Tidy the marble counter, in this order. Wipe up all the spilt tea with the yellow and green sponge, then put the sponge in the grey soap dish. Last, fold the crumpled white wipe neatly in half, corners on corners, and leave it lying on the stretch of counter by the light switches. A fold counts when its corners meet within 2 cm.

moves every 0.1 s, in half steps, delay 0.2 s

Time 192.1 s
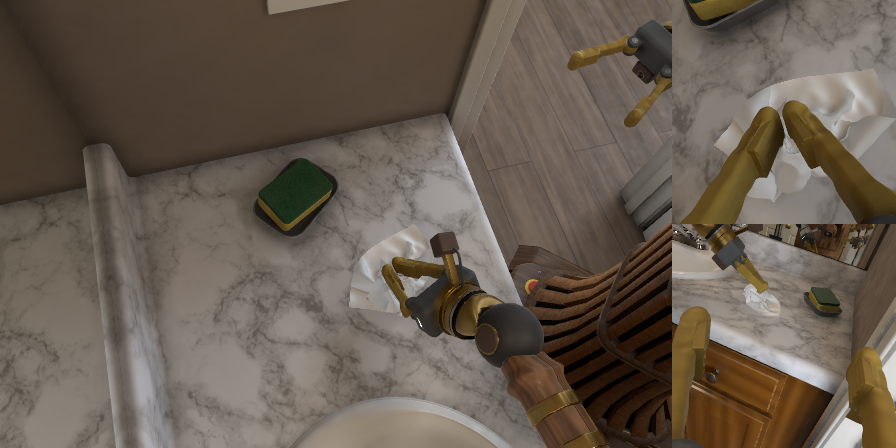C565 R596677386417508445445501584100e675632471 L524703330452564559577500563002e588649230

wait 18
L504504497
L504508497500500500514
L504508497
hold
hold
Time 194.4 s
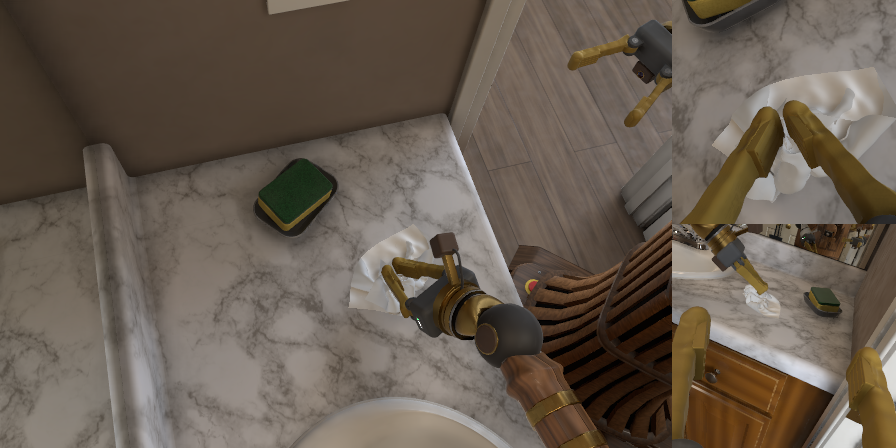C565 R596677386417508445445501584100e675632471 L524704330452564559577500563007e587649230

L503500495500500500516
hold
hold
hold
L504496497
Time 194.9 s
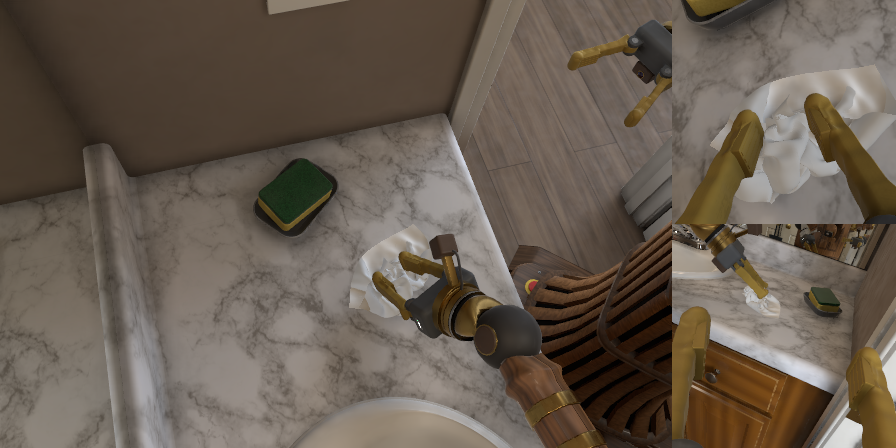C565 R596676386417508445445501584100e675632471 L524704330452564559577500563032e587649230

L503490495
L505484495
L509470492
L510458490500498500516
L514446487500494500500
L516438489500490500540
L521436490500482500540
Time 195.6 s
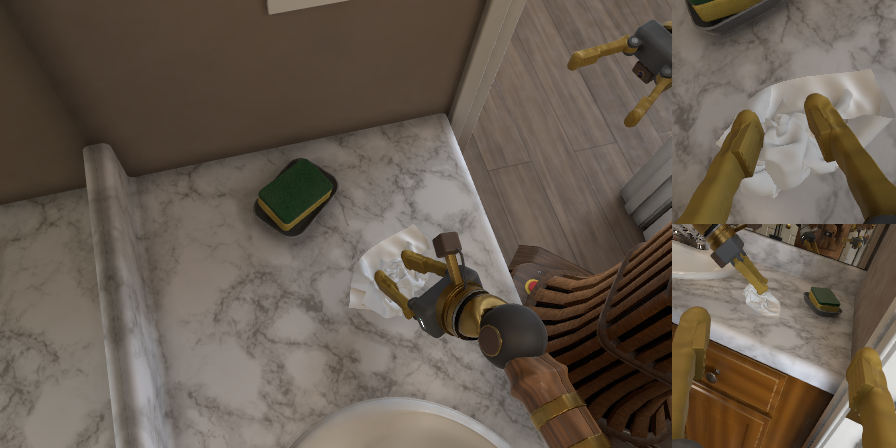C565 R596677386417508445445501584100e675632471 L525700329451564559577500564032e589649229

L523436494500476500540
L519448494500476500540
L515460495500480500538
L509478496500488500500
hold
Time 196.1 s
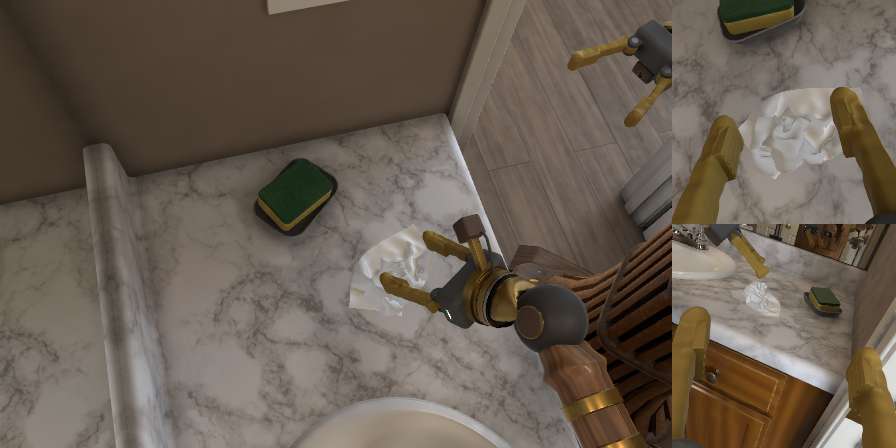C565 R596676386417508445445501584100e675632471 L528688328445564553569500572072e591650227

hold
hold
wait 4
L500502500498504500494
L497506505494512499479
L490512510489522498500
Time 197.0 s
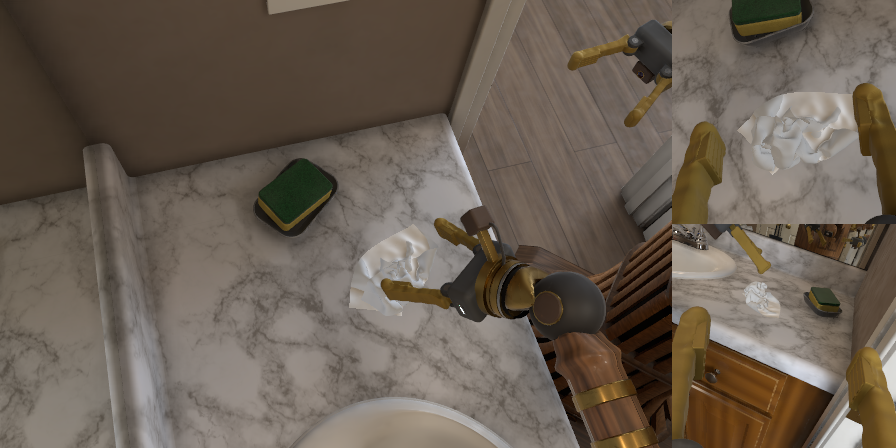C565 R596677386417508445445501584100e675632471 L529686328442564550565500576095e591649227

L485518517485532497479
L480520522481538495500
L478524524479542496476
L478524524479544496500
L478524524479544496479
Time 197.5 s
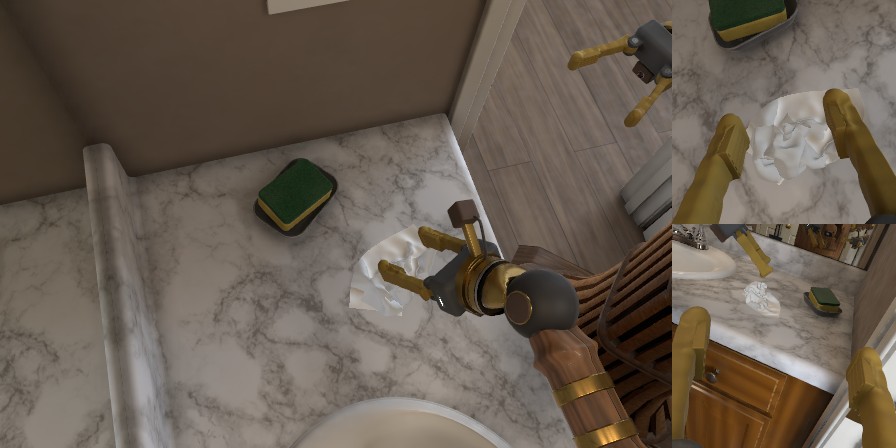C565 R596676386417508445445501584100e675632471 L526689331451569553576505565057e587646230

L480526522481544495500
L481528520481540495492
L488532514485532497500
L495536507489522498500
L500540502
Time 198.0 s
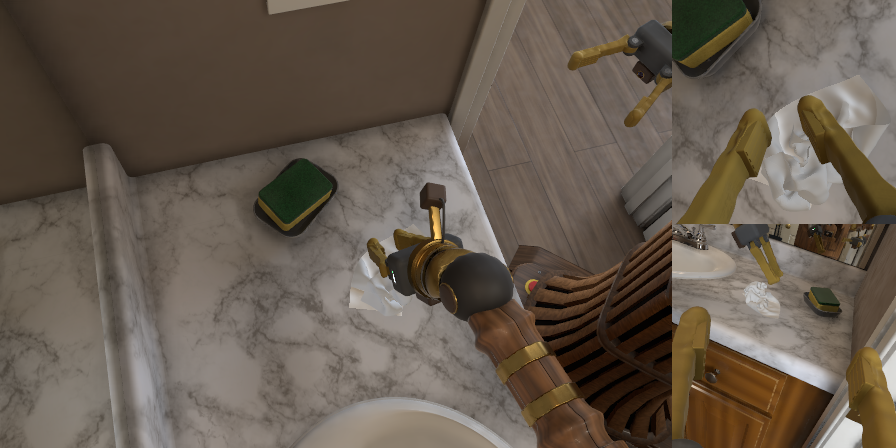C565 R596677386417508445445501584100e675632471 L521695336470579554592509537022e579637240

L505542495
L506540491
L508534488
L510524488
L508514488
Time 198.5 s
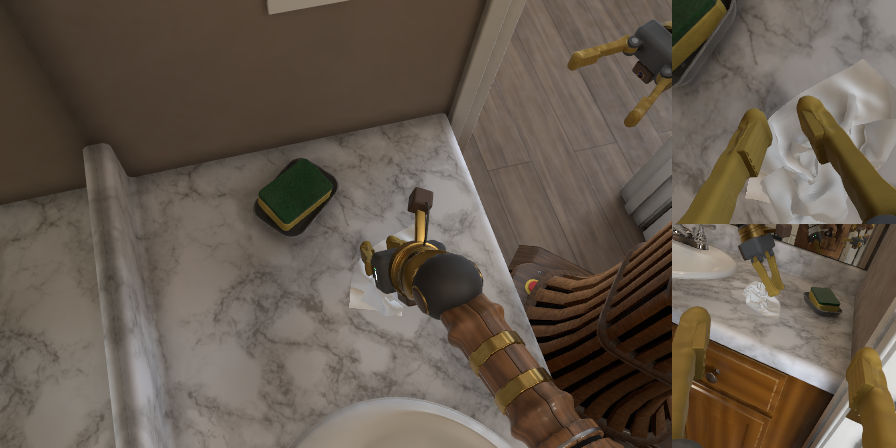C565 R596677386417508445445501584100e675632471 L520703337476581553596510528022e575637244

hold
hold
hold
L506498497
hold
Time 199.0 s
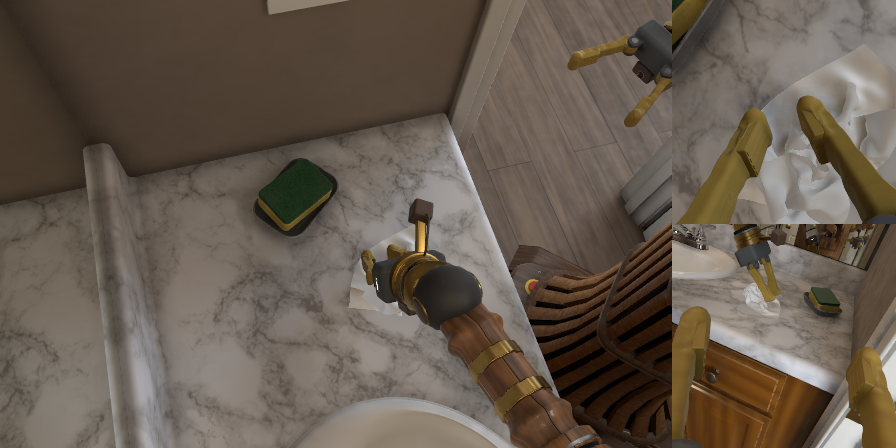C565 R596677386417508445445501584100e675632471 L521706335476581553596510528022e576638243

hold
hold
hold
L506498499
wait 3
L508502497
L509506496500500500479
L511506496
hold
hold
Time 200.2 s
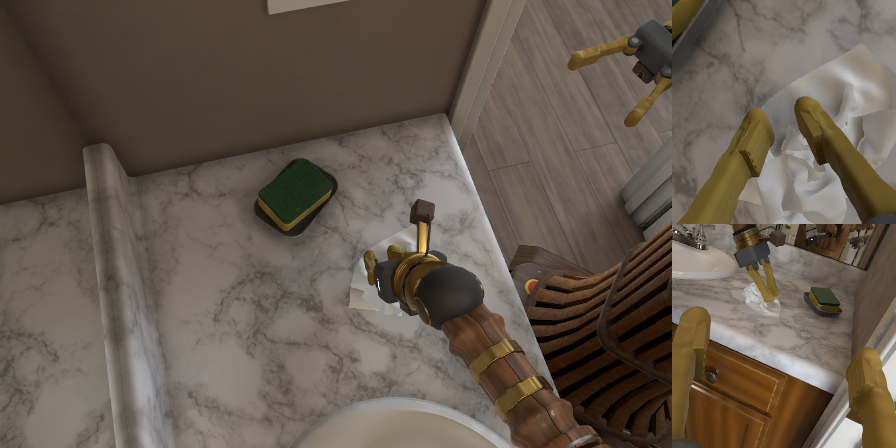C565 R596677386417508445445501584100e675632471 L521707336476581553596510528011e576638243

hold
hold
hold
hold
hold
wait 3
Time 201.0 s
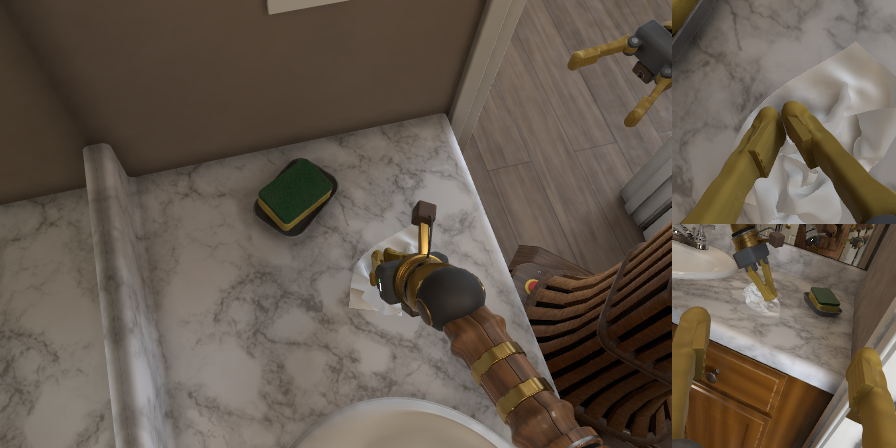C565 R596677386417508445445501584100e675632471 L522707335476581553596510528001e576639243

hold
hold
hold
hold
hold
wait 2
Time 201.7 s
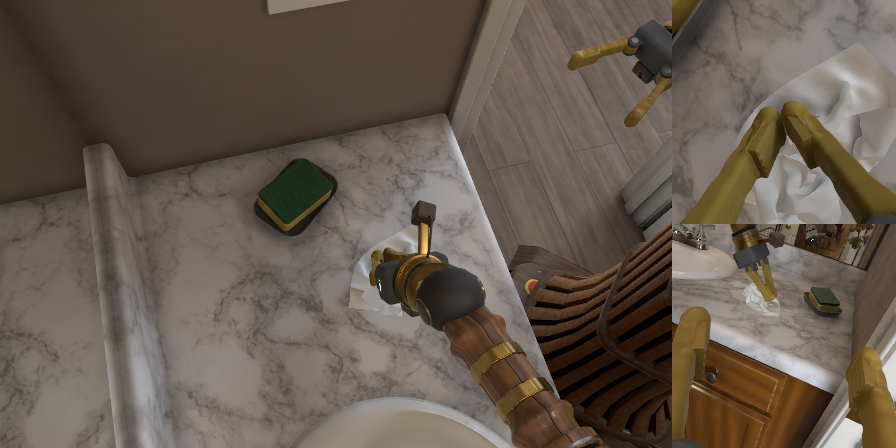C565 R596676386417508445445501584100e675632471 L522707335476581553596510528000e576639243

hold
hold
hold
hold
hold
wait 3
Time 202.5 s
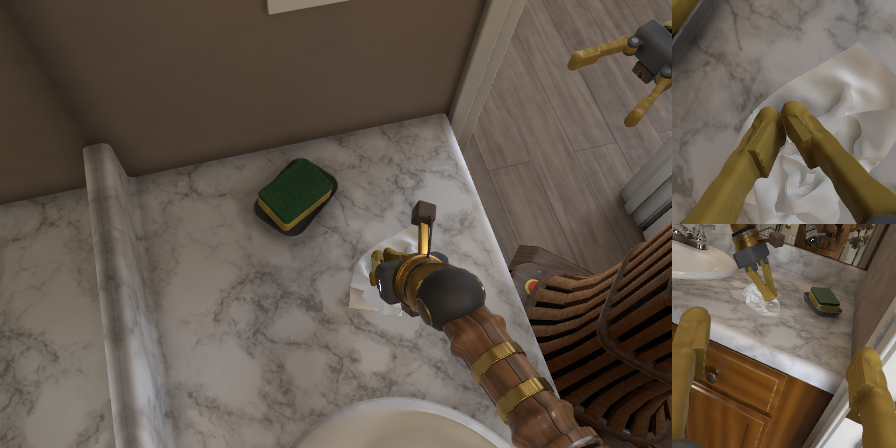C565 R596677386417508445445501584100e675632471 L522707335476581553596510528000e576639243

hold
hold
hold
hold
hold
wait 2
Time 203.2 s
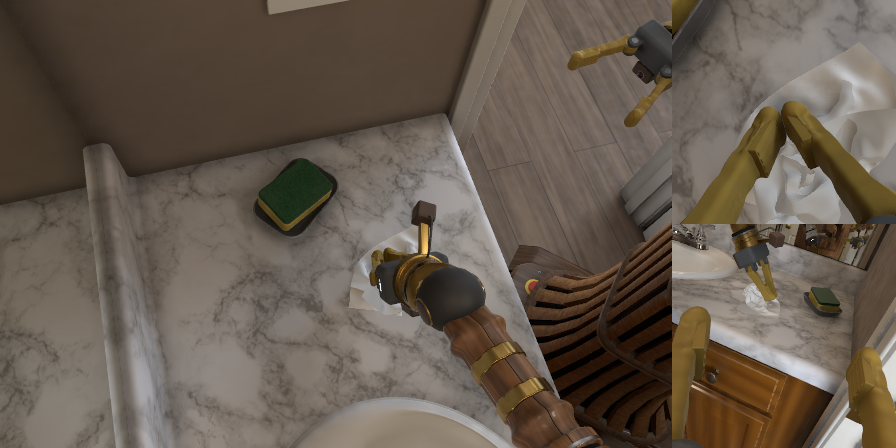C565 R596677386417508445445501584100e675632471 L522707335476581553596510528000e576639243

hold
hold
hold
hold
hold
L506494501502500500500
